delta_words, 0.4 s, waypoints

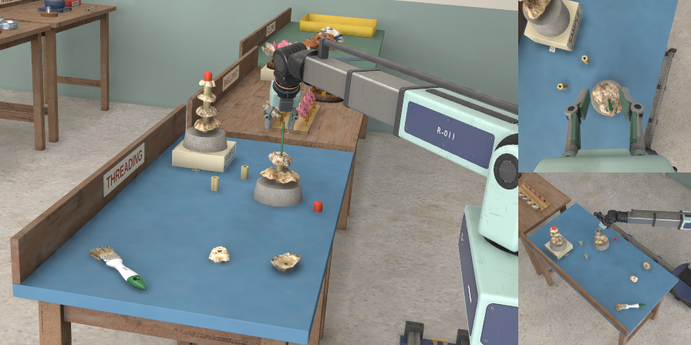R 89 524 1878, -5 86 51, 99 0 10, 50. Base. Camera 730, 2 33 94, 100 -7 0

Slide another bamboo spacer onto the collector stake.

R left 57 down 20 away 80 tipnear 2 cw 7 B500500500
